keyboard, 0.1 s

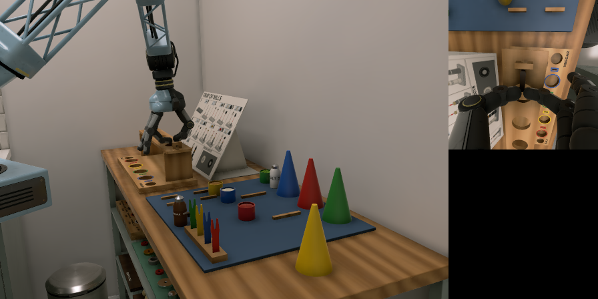R -182 273 1349, 7 100 2, -93 7 -37, 2, tips 0 -16 158, 30 95 176, 0 10 160, -30 102 174. Base. Camera 411, -1 22 98, 100 4 0

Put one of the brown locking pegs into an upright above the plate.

> d1 f1 s2 x2
